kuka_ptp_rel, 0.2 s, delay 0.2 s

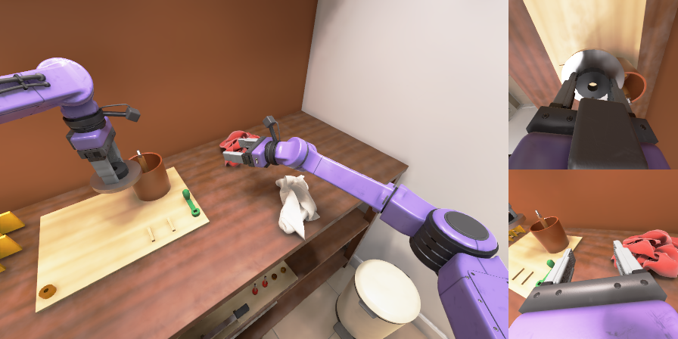R joints 84 21 94 69 120 24 -50, 691 81 136, 45 85 -26, 88 -47 0, 72. L joints 150 42 27 83 -17 -102 153, 533 366 177, -1 0 -100, 96 29 -1, 58. Torso joints 606. Base. Camera 135 3 531, 76 3 -65, 3 -100 0

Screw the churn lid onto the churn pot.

R: PTP_REL {A1 0.00, A2 -0.01, A3 -0.03, A4 0.03, A5 -0.02, A6 -0.05, A7 0.04}
L: PTP_REL {A1 -7.42, A2 -5.57, A3 1.04, A4 -12.81, A5 4.10, A6 -3.60, A7 0.25}
L: GRIP(48.0)
